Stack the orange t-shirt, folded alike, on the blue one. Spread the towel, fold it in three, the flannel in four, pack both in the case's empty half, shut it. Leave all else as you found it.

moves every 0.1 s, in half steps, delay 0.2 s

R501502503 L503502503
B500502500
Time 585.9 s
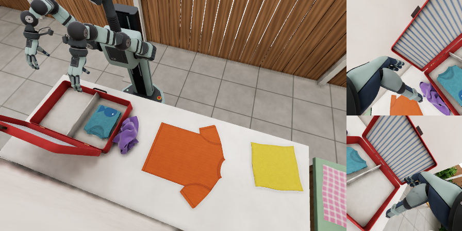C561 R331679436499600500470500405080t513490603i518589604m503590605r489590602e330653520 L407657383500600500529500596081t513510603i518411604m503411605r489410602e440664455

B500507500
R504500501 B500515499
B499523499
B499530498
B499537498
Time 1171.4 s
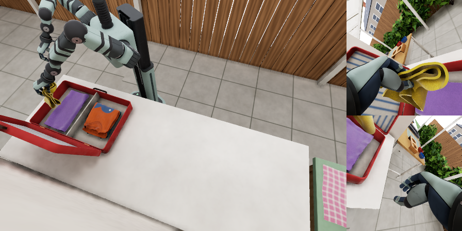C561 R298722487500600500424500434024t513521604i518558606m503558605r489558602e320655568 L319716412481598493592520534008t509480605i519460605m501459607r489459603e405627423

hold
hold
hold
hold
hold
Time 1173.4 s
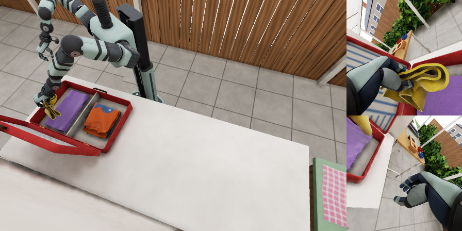C561 R299722487500600500425500434024t513521604i518558606m503558605r489558602e320655568 L317730398479598493592522533008t509480605i519460605m501459607r489459603e399638412

L502542488499500502500
L503544491
L506544496499498504500
L511544499498496506500
L518542504498494506500
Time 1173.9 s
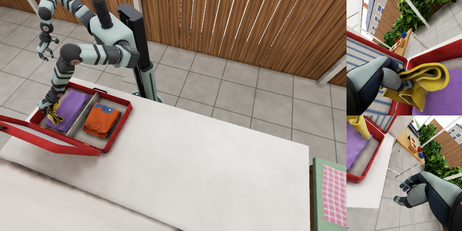C561 R299722487500600500425500434024t513521604i518558606m503558605r489558602e320655568 L318741395477597492591524534008t509480605i519460605m501459607r489459603e396645408

L521540505498490506500
L524538510496488505500
L523536518496486505500
L523534525498484506500
L522530529499484504500
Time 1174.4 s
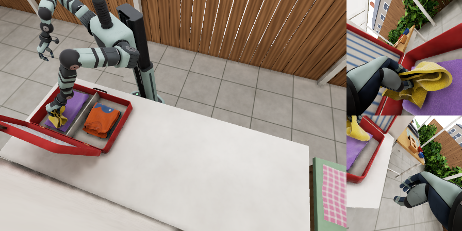C561 R299721487500600500425500434024t513521604i518558606m503558605r489558602e320655568 L322751397474596488587529541008t508479605i519460605m501459607r489459603e392651408

L523530531499482504500
L521526532499482504500
L519524532497482501500
L516520528497484501500
L511514525499486502500
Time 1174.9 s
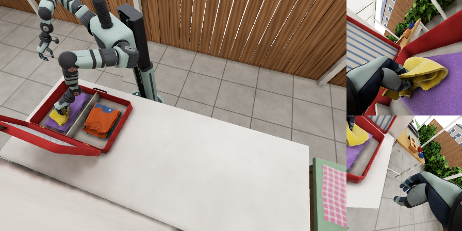C561 R299722487500600500425500434024t513521604i518558606m503558605r489558602e320655568 L327757404474595483579532553007t507479605i519460605m501459607r489459604e386658412

L509510518499490502500r501506497
hold
L505504504500498500500
hold
hold
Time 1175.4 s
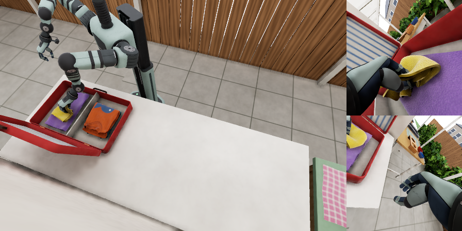C561 R299722487500600500425500434024t513521604i518558606m503558605r489558602e320655568 L329759408474594480574533558007t507479605i519460605m501459607r488460603e382662415

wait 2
L504502501503500497500t507475492i498509496m502506496r502502499
L506502502504502495500t506488497i499495501m501494499r500490501
L508500503504502495500t505504499i499478501m500479500r500477501
L509500503504500495500t505510499i499475500m501478499r500475499
L508500503504500493500t504513500i498477498m502483498r501480499
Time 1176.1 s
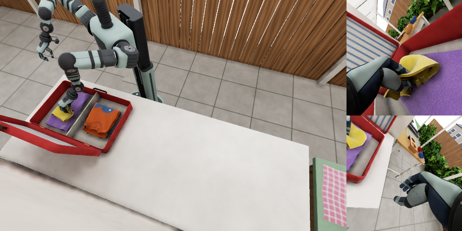C561 R299722487500600500425500434024t513521604i518558606m503558605r489558602e320655568 L330760409477596482576529558013t510478605i519453606m502451607r488451604e383661414

L508502503504502493500t502510500m502489498r502491498
L508502503506502496500t500503500i499495500r501496499
L508500503506502496500m500498500
L507500504504500493500i501501501
L507500504504500493500i501501500
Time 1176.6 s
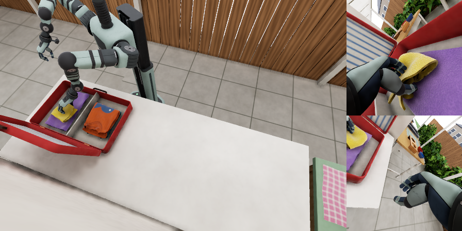C561 R299722487500600500425500434024t513521604i518558606m503558605r489558602e320655568 L331760410481597487578523559045t513490604i517431605m504432605r490432602e385659413

L507502504504502495500
L509502503504502495500i500501500
L509502503504502493500
L509500503506502494500
L513500506507502492500
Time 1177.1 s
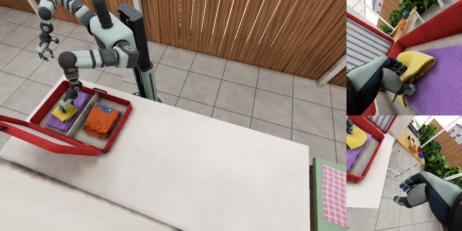C561 R299722487500600500425500434024t513521604i518558606m503558605r489558602e320655568 L333760411487599490580516558044t513489604i518432605m503432605r490432602e386657412

L520498511508504488500
L526492517511506485500
L530488518512506483500
L527484515511506485500
L521480511508506488500
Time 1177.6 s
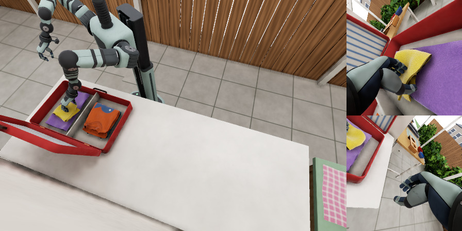C561 R299722487500600500425500434024t513521604i518558606m503558605r489558602e320655568 L338758414498600499583502556044t513489604i518432605m503432605r490432602e390652410

L514472509504504493500
L510466508504504495500
L508464503503506497500
L504466499501506498500
L499468497500506500500e521480494
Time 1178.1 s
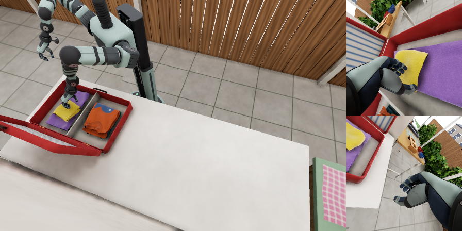C561 R299722487500600500425500434024t513521604i518558606m503558605r489558602e320655568 L342750417505600504585494552044t513489604i518432605m503432605r490432602e396645408

L495468496500506500500e521484494
L489470494499506502500e518484496
L485470493499506502500
L480472489499506504500
L479474489498506506500
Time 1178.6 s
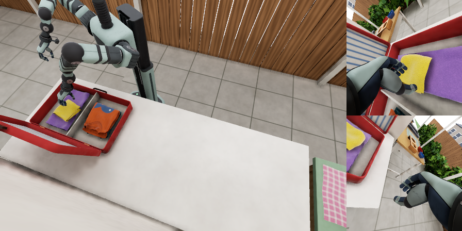C561 R299721487500600500425500434024t513521604i518558606m503558605r489558602e320655568 L339742415505600503588494547044t513489604i518432605m503432605r490432602e400640408

L475476485496506505500
L475478487496504505500
L479484489498504506500
L485490493
L494496494499502502500
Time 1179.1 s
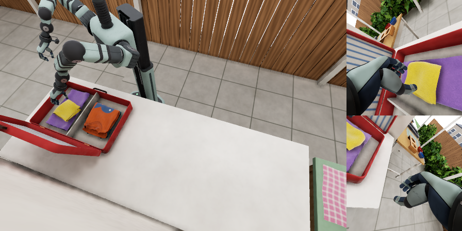C561 R299722487500600500425500434024t513521604i518558606m503558605r489558602e320655568 L333736412501600501590499543044t513489604i518432605m503432605r490432602e402639407

hold
hold
hold
Le504508489
Le508520471
Le509530461
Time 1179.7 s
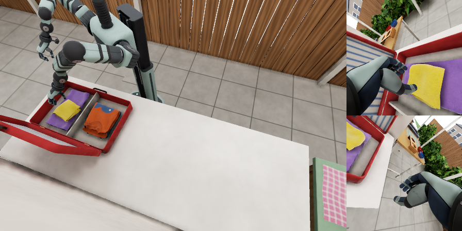C561 R299722487500600500425500434024t513521604i518558606m503558605r489558602e320655568 L331735411500600500591500542044t513489604i518432605m503432605r490432602e402639406

Le510534459
L507504504499498502500e507532466
L516508514499496504500e503518484
L529514527496494507500
L538518538495492509500
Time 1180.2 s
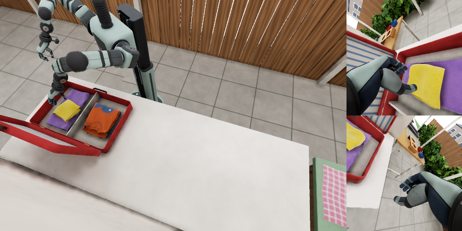C561 R299722487500600500425500434024t513521604i518558606m503558605r489558602e320655568 L332736412499600500590501543044t513489604i518432605m503432605r490432602e404647398

L544522544494492511500
L548524546494490511500
L550526544494490511500
L548524546494490511500
L548526546493490508500
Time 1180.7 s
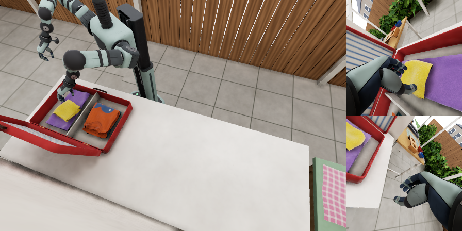C561 R299721487500600500425500434024t513521604i518558606m503558605r489558602e320655568 L342740422491599495586510550044t513489604i518432605m503432605r490432602e397646406

L543524542493490508500
L537520535496490507500e448518586
L529514527497492508500e463518568
L521510518
L512506508499498502500
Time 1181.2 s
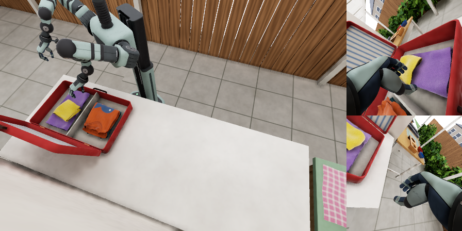C561 R299722487500600500424500434024t513521604i518558606m503558605r489558602e320655568 L352746432484598489581519555044t513489604i518432605m503432605r490432602e384649426

hold
L503502499
hold
hold
hold
R502494501e500492500 L502496501e499494502
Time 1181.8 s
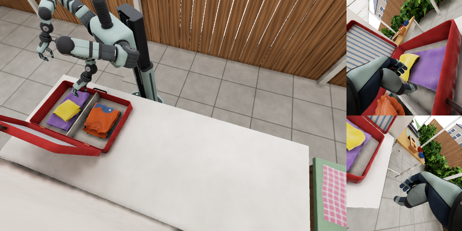C561 R299722487500600500425500434024t513521604i518558606m503558605r489558602e320655568 L354746434483598489580520556044t513489604i518432605m503432605r490432602e382650429

R503482499e500480500 L502484501e499480502
R503468499e500466500 L503468499e499466502
R504456499e500454500 L504456499e503454499
R504444501e504448501 L504444499e508444496
R504446501e504450501 L502446501e508446496
R502452501e502452501 L502452501e503452499
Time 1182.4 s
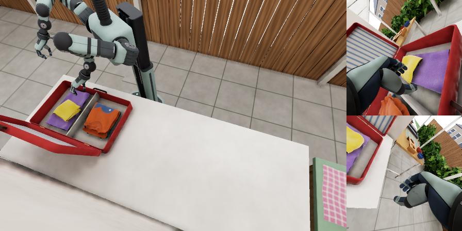C561 R299714487500600500425500434024t513521604i518558606m503558605r489558602e321646568 L354739434483598489580520557044t513489604i518432605m503432605r490432602e383640429

R503458499e501454498 L502458501e500456500
R503458499e501456498 L503458499e502456501
R503458499e500456500 L503458499e500456500
R504456499e500454500 L504458499e500456500
R504458501e500454500 L504458501e500456500
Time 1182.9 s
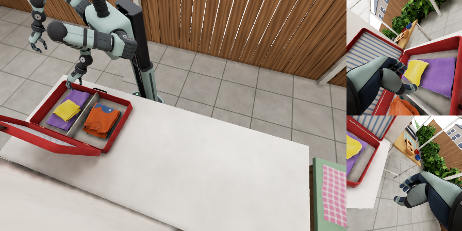C561 R299701487500600500424500434024t513521604i518558606m503558605r489558602e321634568 L354726434483598488580521556044t513489604i518432605m503432605r490432602e383628429

R504462501e498456499 L502462501e497460503
R503476499e496466499 L503476499e492474504
R503492499 Le497490503
hold
hold
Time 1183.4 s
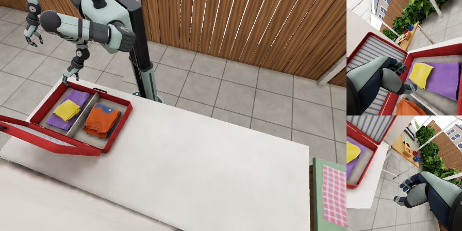C561 R299692487500600500425500434024t513521604i518558606m503558605r489558602e320626567 L354717434483598489580521557044t513489604i518432605m503432605r490432602e382620430

hold
hold
Le500504494
Le501514479
Le498528463
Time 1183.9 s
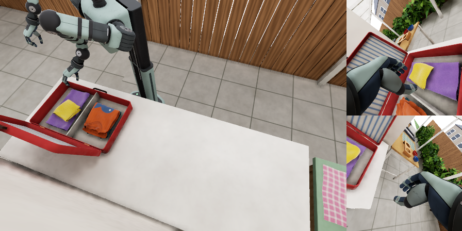C561 R299692487500600500425500434024t513521604i518558606m503558605r489558602e320626568 L354717433483598489580521557044t513489604i518432605m503432605r490432602e382620430

L502502501500500500500e498528468
Le498522474
hold
hold
hold
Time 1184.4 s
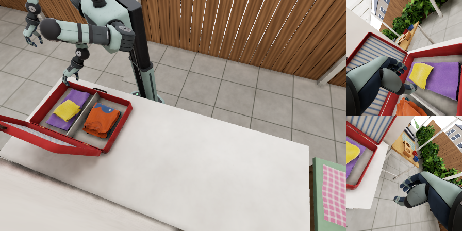C561 R299692487500600500425500434024t513521604i518558606m503558605r489558602e320626568 L354717433483598488580521556044t513489604i518432605m503432605r490432602e382625424

B500500501
B500500507
B499501517
B498502529
B497502541
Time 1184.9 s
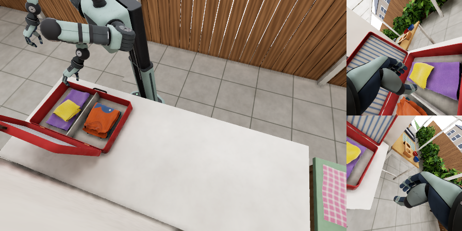C561 R299692485500600500426500433024t513521604i518558606m503558605r489558602e319626565 L355717432483598488579521558044t513489604i518432605m503432605r490432602e383625423

B497503552
B497503561
B496503568
B496503575
B495504580
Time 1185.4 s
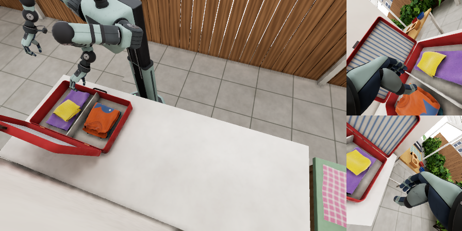C561 R306692461500600500440500420024t513521604i518558606m503558605r489558602e310626544 L371717420486598485566521572044t513489604i518432605m503432605r490432602e401625417

B495504581
B495504582
B496504581
B496504578
B496504573
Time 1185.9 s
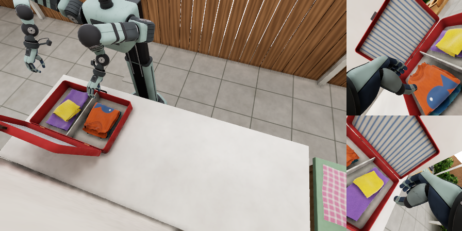C561 R325692429500600500466500406024t513521604i518558606m503558605r489558602e305626510 L399717409491598482543521588044t513489604i518432605m503432605r490432602e428625414

B496504566
B496503559
B497502549
B498502538
B499502526
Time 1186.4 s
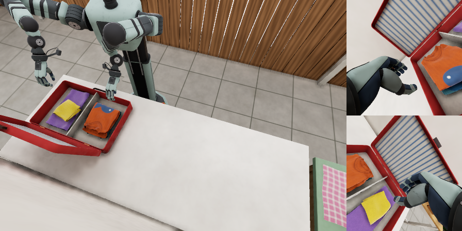C561 R347692409500600500488500401024t513521604i518558606m503558605r489558602e308626483 L423717406495598480521521595044t513489604i518432605m503432605r490432602e450625417

B499501515
hold
hold
hold
hold
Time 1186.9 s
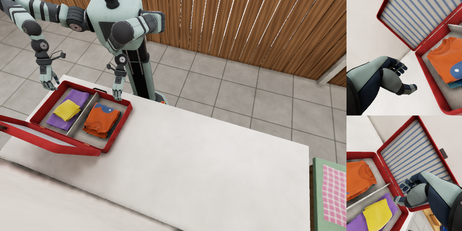C561 R352692405500600500493500400024t513521604i518558606m503558605r489558602e310626477 L428717406496598480517521596044t513489604i518432605m503432605r490432602e455625419

hold
R502484494497502501500t500498500i500502500m500501500r500501500e501498498 L524502491502498501500e518480502
R501464485496504501500m500502500r500502500e504494495 L549500481504494499500e539460505
R498446474496506501500e506490489 L572498469507492498500e573454495
R497438465496508501500e510486482 L586496464509492499500e615466486
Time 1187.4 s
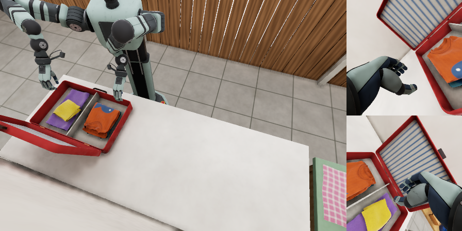C561 R351689403500600498492498400026t512520604i518559606m503559605r489559602e310626476 L433717404497598481515519597044t513489604i518432605m503432605r490432602e458621419

R495436458495508503500e514480477 L591496461511492499500
R493440453495510503500 L591496463511492499500
R489442450496510501500 L590492465509494499500
R488444447496510501500 L589490469508496501500
R487448445496508501500 L586490470506498500500
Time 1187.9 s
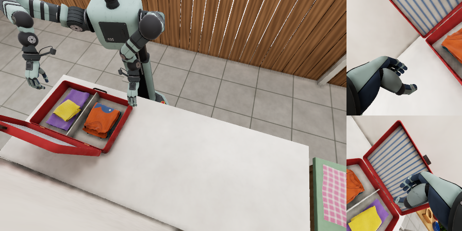C561 R349673391499600495484495401028t512519604i518560606m503560605r489560602e314619471 L455716394499599490508511599044t513489604i518432605m503432605r490432602e493617417

R486450441497510501500 L588488470506498500500
R484452434500512500500 L590482471507500498500
R481452426500512500500 L592476472507500498500e619524578
R477456418500512500500 L594470472507500498500
R476460414497512501500 L591468474506500500500
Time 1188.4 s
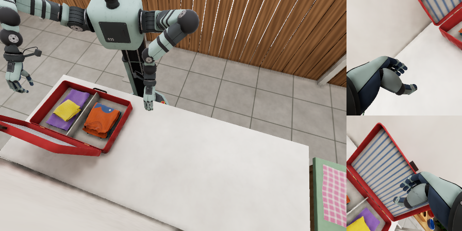C561 R345659374498600494475494404028t512519604i518560606m503560605r489560602e324610462 L478711386500600496507504600044t513489604i518432605m503432605r490432602e529621432

R475466411497512501500 L580470476504500499500
R473476411500510500500 L565476482504500499500
R471490410500506500500 L549482485
R472504413500504500500 L537490489
R472514419500504500500 L528494492
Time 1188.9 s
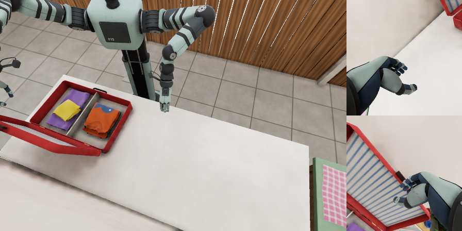C561 R338652351498600495466494406028t512519604i518560606m503560605r489560602e340607444 L497704380499600500507500600044t513489604i518432605m503432605r490432602e544626447

R475518428503504499500 L520496496
R479518444e573556427 L511498499
R486512459500502500500e558556446 L504498499
R492504480500500500500e532536468
Re513518485
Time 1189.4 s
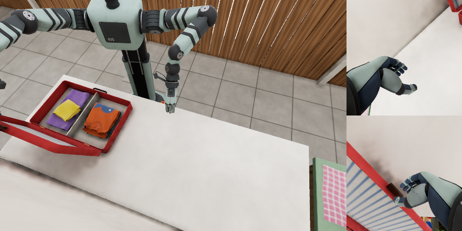C561 R333655334498600497464497407028t512519604i518560606m503560605r489560602e358620425 L502703378500600500507500600044t513489604i518432605m503432605r490432602e546628450

hold
hold
hold
hold
R499504504
hold
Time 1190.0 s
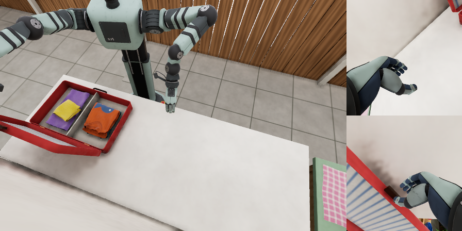C561 R333655333499600497465497407028t512519604i518560606m503560605r489560602e360622423 L502703378500600500506500600044t513489604i518432605m503432605r490432602e546627450

hold
R498500506
hold
hold
R499508504
R499514502503500499500
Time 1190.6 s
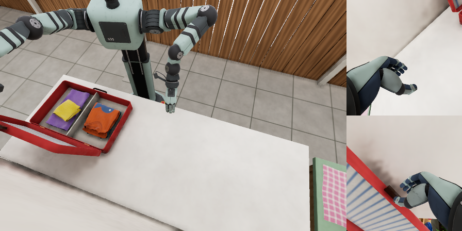C561 R333656333498600497465497407028t512519604i518560606m503560605r489560602e359622424 L502703378500600500506500600044t513489604i518432605m503432605r490432602e546627450

R500522500505500497500
R501526498508500496500
R501526498508500496500
R502522501507500498500
R501518503504500499500
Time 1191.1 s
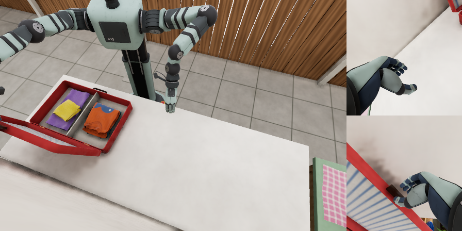C561 R333660332500600501465501407028t512519604i518560606m503560605r489560602e361627421 L502703378500600500506500600044t513489604i518432605m503432605r490432602e546627450

R501512504504500499500
R499508504
hold
hold
hold
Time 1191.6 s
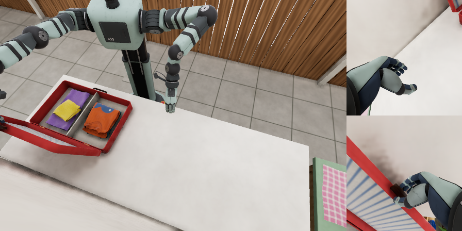C561 R333663332501600505465505407028t512519604i518560606m503560605r489560602e362630419 L502703378500600500506500600044t513489604i518432605m503432605r490432602e546627450

hold
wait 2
R500500506
hold
hold
R499502504
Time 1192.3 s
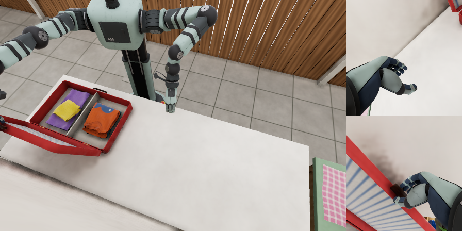C561 R333663332501600505464505407028t512519604i518560606m503560605r489560602e362630420 L502703378500600500506500600044t513489604i518432605m503432605r490432602e546627450

hold
Rt500504500i500496500m500497500r500496500
Rt500506500i500494500m500495500r500494500
Ri500494500m500495500
Rt500505500i500494500m500495500r500494500
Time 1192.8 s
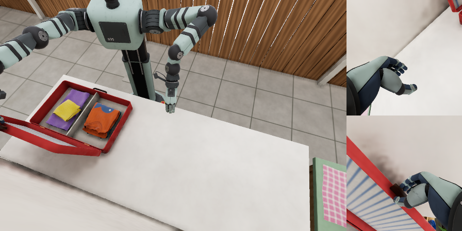C561 R333663332501600505464505407023t512522605i518557606m503558605r489557602e362630420 L502703378500600500506500600044t513489604i518432605m503432605r490432602e546627450

Rt500504500i500494500m500495500r500494500
Rt500504500i500494500m500495500r500494500
Rt500504500i500493500m500495500r500494500
Rt500501500i500493500m500495500r500494500
Rt500499500i500495500m500495500
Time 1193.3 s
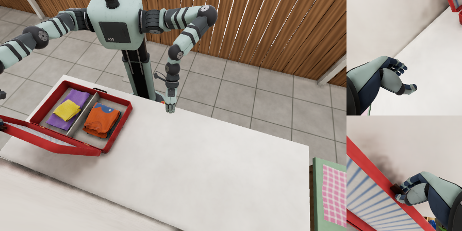C561 R333663332501600505464505407009t513527605i518548606m503550605r489549603e362630420 L502703378500600500506500600044t513489604i518432605m503432605r490432602e546627450

Ri500498499m500495500r500499499
Ri500499499m500494500
Rt501513497i499491497m500498499r500497499
Rt502524491i499486494m500497497r501497499
Rt504533486i498482492m500495496r501496498
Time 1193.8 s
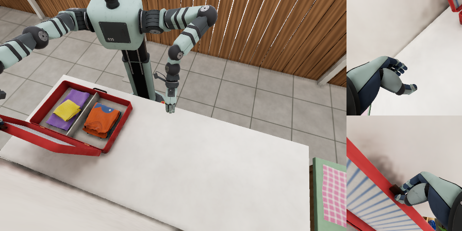C561 R333663332501600505465505407007t512525605i518544606m503544606r489546602e362630420 L502703378500600500506500600044t513489604i518432605m503432605r490432602e546627450

Rt504531486r501496498
Ri496482491m501493496
Ri496481491r500496498
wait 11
R501498511494502498500
R505496523494502500500e481450525
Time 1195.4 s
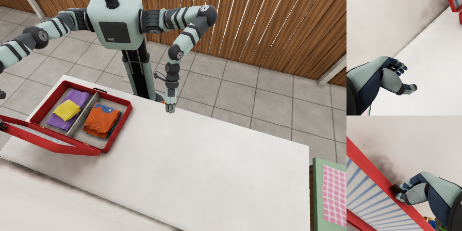C561 R333663332501600505465505407004t513528605i519544606m504545605r489546602e362630420 L502703378500600500506500600044t513489604i518432605m503432605r490432602e546627450

R512492540493500502500e452426547
R519488551492500506500
R521486556490500505500
R522488554490500505500
R522490554488500504500
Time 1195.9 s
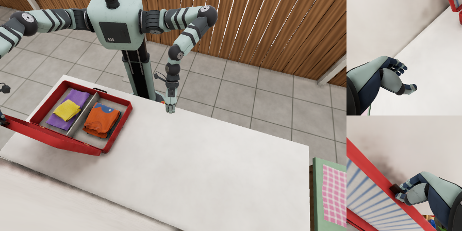C561 R335661339499600499464499407004t513528605i519544606m504546605r489546602e348615432 L502703378500600500507500600044t513489604i518432605m503432605r490432602e546628450

R524492554488500504500
R524492554489498503500
R524494554491498503500i496480491r501495498
R524496554491500503500
R524498554490500505500
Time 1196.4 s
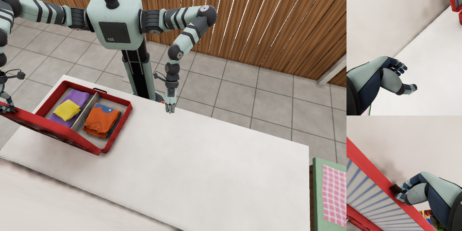C561 R340659352496599489464488407004t513528605i519544606m504545605r489546602e335609447 L501703378500600500506500600044t513489604i518432605m503432605r490432602e546627450

R522500554488500504500
R522500554489500503500
R522502554491500503500
R522504554491500503500
R522506554491500503500e483504526
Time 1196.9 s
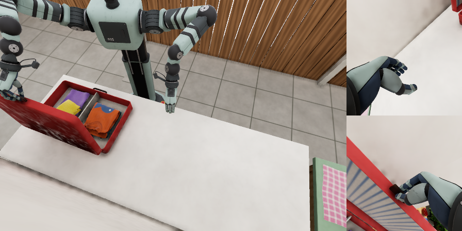C561 R345659365492597479465478409004t513528605i519544606m504545605r489545602e328608458 L501703378500600500506500600044t513489604i518432605m503432605r490432602e546627450

R522508554490500505500e484504522 L503502503
R522510554490500505500
R522510554491500503500
R523512552491500503500m500494497
R521514551491500503500
